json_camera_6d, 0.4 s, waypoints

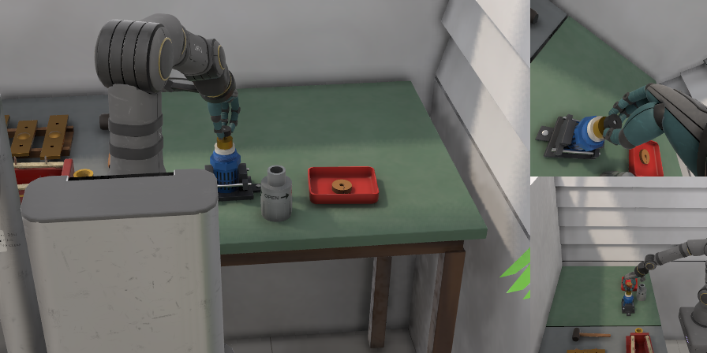R -76 -87 1634, 0 85 53, 37 -49 79, 17, tips 13 25 104, 21 54 105, 5 54 105. Base. Camera 935, -1 -85 -53
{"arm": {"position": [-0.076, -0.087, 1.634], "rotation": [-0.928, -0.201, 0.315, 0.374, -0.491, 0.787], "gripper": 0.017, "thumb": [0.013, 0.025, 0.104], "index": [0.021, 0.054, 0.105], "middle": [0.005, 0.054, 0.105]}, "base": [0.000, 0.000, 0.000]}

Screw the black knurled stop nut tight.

{"arm": {"position": [-0.075, -0.088, 1.635], "rotation": [-0.369, -0.497, 0.785, 0.929, -0.201, 0.310], "gripper": 0.002, "thumb": [0.014, 0.038, 0.100], "index": [0.019, 0.045, 0.102], "middle": [0.005, 0.048, 0.103]}, "base": [0.000, 0.000, 0.000]}
